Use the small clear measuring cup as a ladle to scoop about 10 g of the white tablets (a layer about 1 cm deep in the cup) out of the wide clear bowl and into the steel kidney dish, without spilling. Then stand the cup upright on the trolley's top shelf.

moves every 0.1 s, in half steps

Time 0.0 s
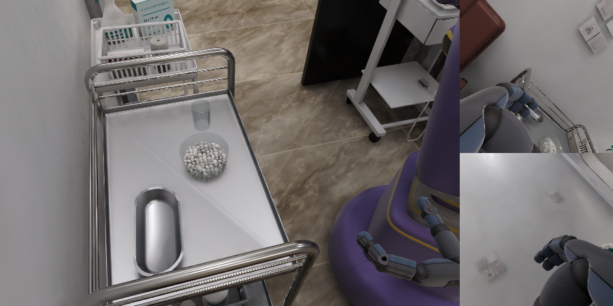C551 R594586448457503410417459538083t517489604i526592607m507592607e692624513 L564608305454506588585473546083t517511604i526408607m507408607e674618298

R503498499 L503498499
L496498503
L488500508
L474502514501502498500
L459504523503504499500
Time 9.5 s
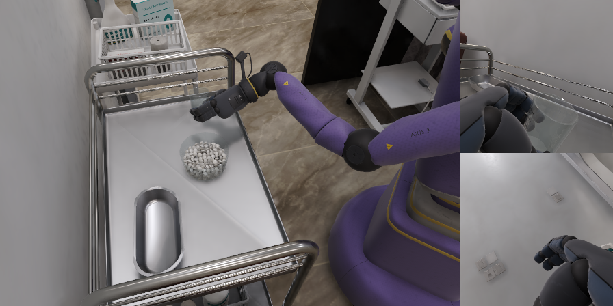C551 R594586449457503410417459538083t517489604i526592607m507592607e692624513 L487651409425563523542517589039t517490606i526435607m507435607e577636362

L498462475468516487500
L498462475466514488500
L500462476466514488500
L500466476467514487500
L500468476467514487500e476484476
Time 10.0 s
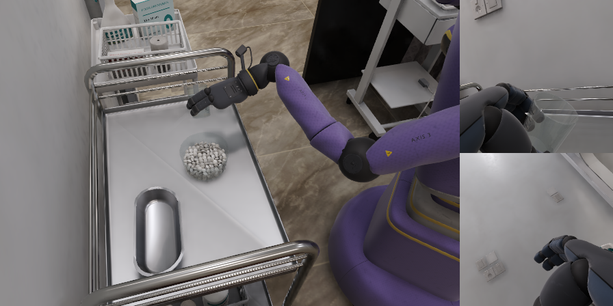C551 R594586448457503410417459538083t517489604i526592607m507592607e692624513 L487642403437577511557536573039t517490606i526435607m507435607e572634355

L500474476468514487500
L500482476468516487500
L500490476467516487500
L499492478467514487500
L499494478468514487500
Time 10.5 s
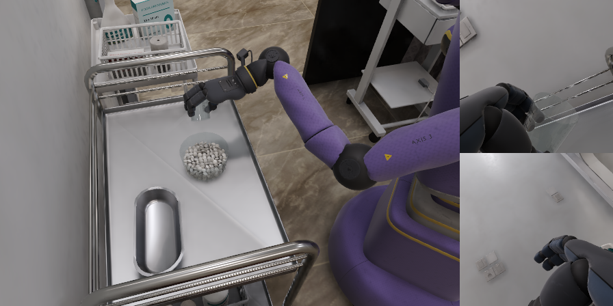C551 R594586448457503410417459538083t517489604i526592607m507592607e692624513 L487639396449586494572547551039t517490606i526435607m507435607e568631348

L500494476468514487500
L500496476467514487500
L501496478467516487500
L500496476468516487500
L500496476468514487500
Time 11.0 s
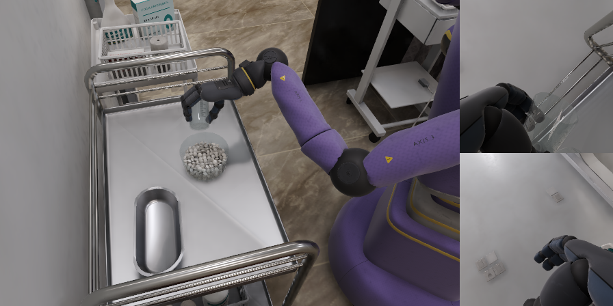C551 R594586448457503410417459538083t517489604i526592607m507592607e692624513 L487638389458587474584548525039t517490606i526435607m507435607e565628342

L502496477467514487500
L502498477467514487500e484482482
L499502478468514487500
L500504476468516487500
L502504477467516487500t503473494
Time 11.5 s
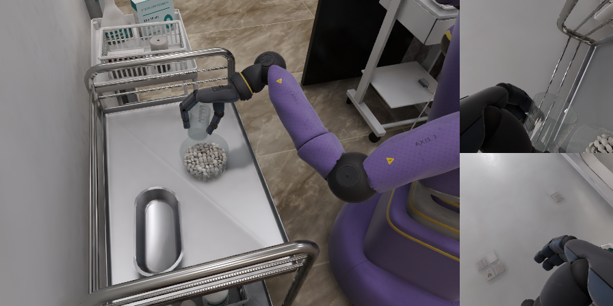C551 R594586448457503410417459538083t517489604i526592607m507592607e692624513 L487639383464581454592540498039t517490606i526435607m507435607e562624336

L502506477467514487500
L502506477468514487500
L502508477468516487500
L502508477468514487500
L502508477467514487500
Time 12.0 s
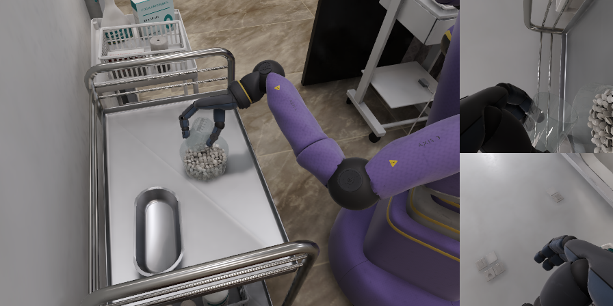C551 R594586448457503410417459538083t517489604i526592607m507592607e692624513 L487641376466568435594524475039t517490606i526435607m507435607e560621332

L502508477467514487500
L502506477468514487500
L501506478472514489500
L502504481476512491500
L503502488484508492500
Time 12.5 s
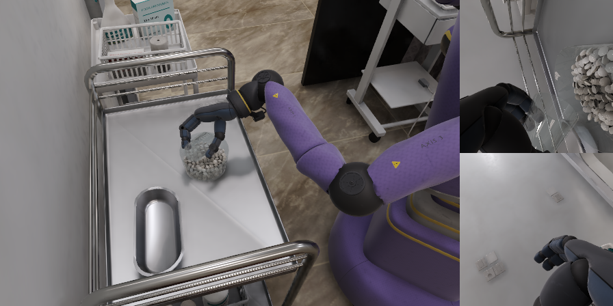C551 R594586448457503410417459538083t517489604i526592607m507592607e692624513 L487643370463552423591503459039t517490606i526435607m507435607e560619328

L502500492489504495500
hold
hold
L503498499
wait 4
L502496501
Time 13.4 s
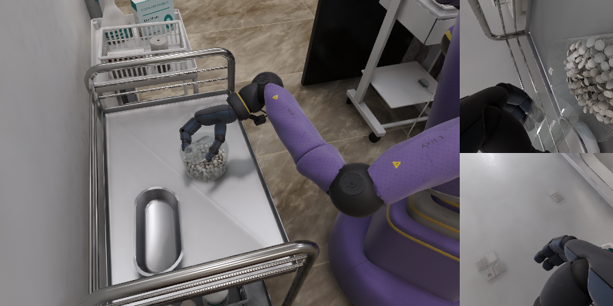C551 R594586448457503410417459538083t517489604i526592607m507592607e692624513 L487644369463549421590499457039t517490606i526435607m507435607e560619327

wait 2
L503496499
hold
L502502501
L501512503
L501524507503502499500
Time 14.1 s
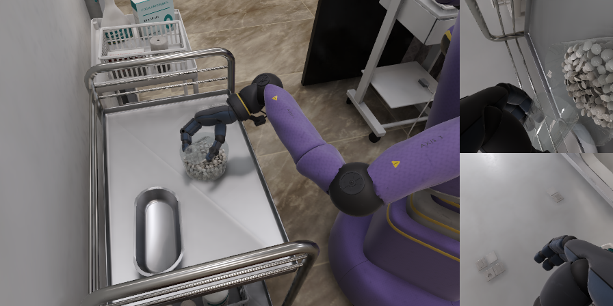C551 R594586448457503410417459538083t517489604i526592607m507592607e692624513 L487646370463550421590499457039t517490606i526435607m507435607e560619328

L499534511505500498500
L502534514505500498500e502508519
L507528519e502506519
L511518518503500499500
L512516521503500499500
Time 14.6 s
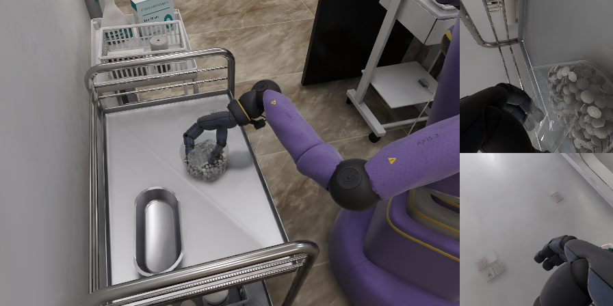C551 R594586448457503410417459538083t517489604i526592607m507592607e692624513 L488654375464553423590499457039t517490606i526435607m507435607e561622332

L513514519505500498500
L512512517511500494500
L509510513518500491500
L507508510526500488500
L505504504531500486500
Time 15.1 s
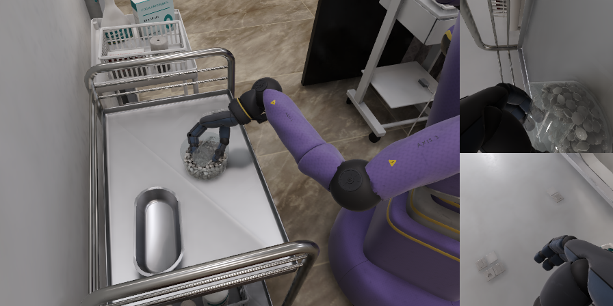C551 R594586448457503410417459538083t517489604i526592607m507592607e692624513 L490657379468567433590500457039t516490606i526435607m507435607e562624333

L503502499532500484500t505474495i500518494
L501502494530500483500
L499498493532500484500t502472494i500520494m500512497
L497494492532500484500
L496488489532500484500
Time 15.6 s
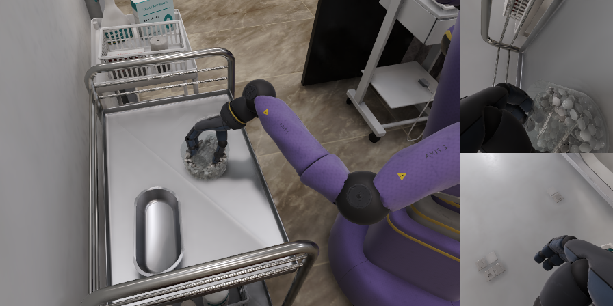C551 R594586448457503410417459538083t517489604i526592607m507592607e692624513 L490658378480588456590499457039t516490606i526435607m507435607e563623326

L497482488531500486500
L497478488531498486500
L496474489532498484500
L496474489532500484500
L498476490529500485500e499486479
